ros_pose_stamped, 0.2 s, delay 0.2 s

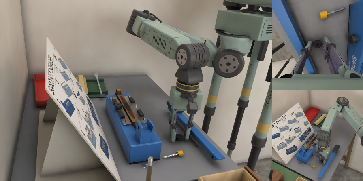R 530 131 787, -1 0 -100, 90 -43 0, 31. Base. Camera 986 619 1201, -47 -79 -40, -87 48 7
pose: {position: {x: 0.5305, y: 0.1314, z: 0.7871}, orientation: {x: -0.847, y: -0.532, z: 0.004, w: 0.001}}
gripper: {position: 0.0308}
base: {forward: 0.0000, left: 0.0000, turn_left: 0.000}

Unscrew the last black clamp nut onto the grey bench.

pose: {position: {x: 0.5393, y: 0.1236, z: 0.8376}, orientation: {x: -0.888, y: -0.460, z: 0.003, w: 0.001}}
